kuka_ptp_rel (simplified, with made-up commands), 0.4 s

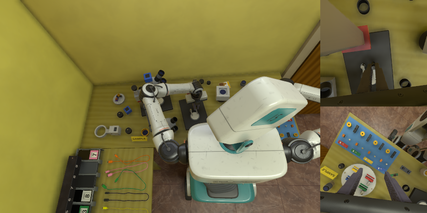R joints 110 69 -114 130 -88 82 -146, 339 -280 188, 0 0 -100, -43 90 0, 68. L joints 92 24 -118 95 -90 63 -98, 446 104 60, 0 0 -100, 20 -98 0, 10. Torso joints 378. Base. Camera -135 156 1240, 45 15 -88, 2 -99 -16

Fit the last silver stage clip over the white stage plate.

L: PTP_REL {A1 -0.62, A2 -0.21, A3 -0.22, A4 -0.43, A5 -0.46, A6 -0.43, A7 0.03}
L: GRIP(0.2)
